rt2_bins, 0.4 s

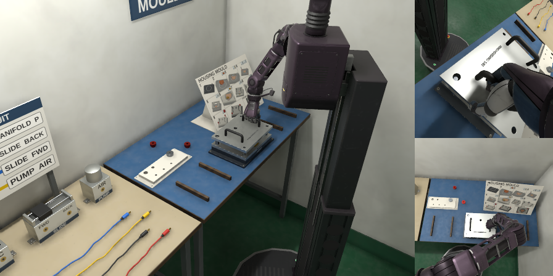R 185 -449 95, -21 -25 -94, 36 88 -31, 5, tips 18 16 103, 17 36 54, 4 33 52, -8 27 53, -16 28 67. Base. Camera 242 1108 1070, 10 -82 -57, -99 -11 0

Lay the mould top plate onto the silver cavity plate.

0 128 128 120 132 127 128 255 128 128 128 130 128 132 129 131 132 127 131 134 126 129 130 128 128 128
